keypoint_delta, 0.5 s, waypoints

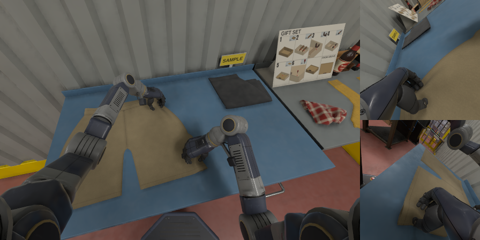R 62 612 257, 0 100 0, -99 0 -13, 27, tips 15 25 125, 21 67 125, 4 67 125, -13 65 122, -27 69 109. L -119 611 554, 0 100 4, -86 2 -52, 29, tips 15 -23 124, 21 -68 126, 4 -66 125, -12 -66 122, -28 -70 109. Base. Head 0 53. Camera 1448, 0 80 61, 100 0 0

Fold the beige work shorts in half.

R494503499486500496518501500t500509500i501491500m500491500r500488500l500490500 L494504496515499509485500491t500492500i500512500m500509500r500512500l500510500 B500500500 E500500
